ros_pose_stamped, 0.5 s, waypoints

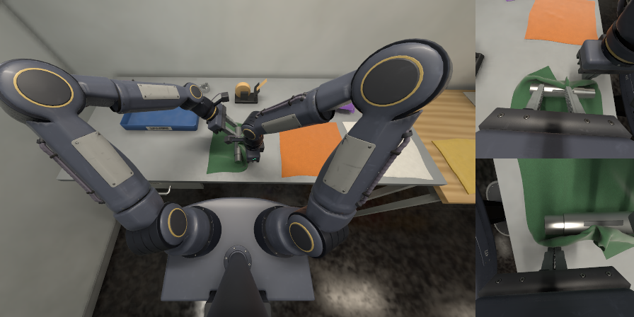R 346 -53 876, 0 0 -100, 100 7 0, 2. L 445 16 948, 0 -64 -77, -100 1 0, 42. Base. Head 0 63. Camera 36 1 1488, 45 0 -89, 0 -100 0
right_pose: {position: {x: 0.3456, y: -0.0530, z: 0.8765}, orientation: {x: 0.681, y: 0.732, z: 0.001, w: 0.001}}
right_gripper: {position: 0.0019}
left_pose: {position: {x: 0.4452, y: 0.0157, z: 0.9481}, orientation: {x: 0.664, y: -0.667, z: 0.239, w: 0.239}}
left_gripper: {position: 0.0417}
base: {forward: 0.0000, left: 0.0000, turn_left: 0.000}
head: {pan: -0.002, tilt: 1.100}

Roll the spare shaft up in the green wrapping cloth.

right_pose: {position: {x: 0.3213, y: -0.0543, z: 0.8791}, orientation: {x: 0.699, y: 0.715, z: 0.000, w: -0.001}}
right_gripper: {position: 0.0000}
left_pose: {position: {x: 0.4616, y: -0.0123, z: 0.9497}, orientation: {x: 0.695, y: -0.699, z: 0.119, w: 0.120}}
base: {forward: 0.0001, left: 0.0000, turn_left: 0.000}
